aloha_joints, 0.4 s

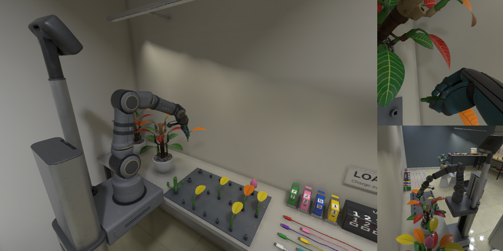R joints 3 2 1 114 24 28 -62, 505 17 287, 17 -24 -96, 80 60 -1, 5, tips 13 30 105, 20 48 105, 5 47 105. Torso joints 581. Base. Camera -283 -624 715, 74 59 -34, 62 -78 -2
[0.054, 0.033, 0.020, 1.991, 0.420, 0.485, -1.085, 0.06, 0.013, 0.030, 0.105, 0.020, 0.048, 0.105, 0.005, 0.047, 0.105, 0.581, 0.000, 0.000, 0.000]

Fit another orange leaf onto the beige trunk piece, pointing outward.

[-0.099, -0.021, 0.167, 1.857, -0.358, 0.672, 0.087, 0.00, 0.013, 0.035, 0.103, 0.019, 0.046, 0.105, 0.005, 0.045, 0.104, 0.581, 0.000, 0.000, 0.000]
